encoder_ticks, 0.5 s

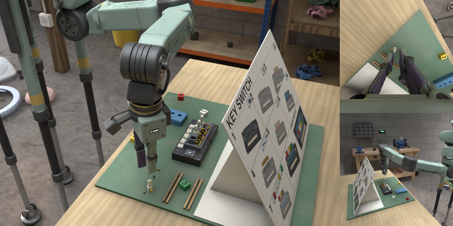R joints 1 103 86 81 77 96 50, 650 -394 90, 0 0 -100, -73 68 1, 15. Torso joints 590. Base. Camera 917 -904 642, -31 74 -59, 92 39 -1
2063,3222,3030,2968,2928,3138,2615,15,590,0,0,2048

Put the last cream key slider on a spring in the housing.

2077,3200,3048,2970,2948,3116,2636,15,590,0,0,2048
